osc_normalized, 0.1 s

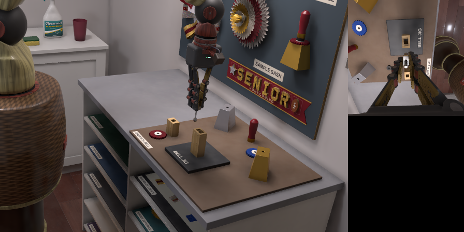R 603 -58 181, -1 1 -100, -91 -42 0, 13. Base. Camera 401 -1279 714, 10 90 -43, 99 -7 9

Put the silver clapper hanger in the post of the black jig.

[0.021, -0.047, 0.000, 0.008, 0.002, -0.014, 1.00, 0.000, 0.000, 0.000]
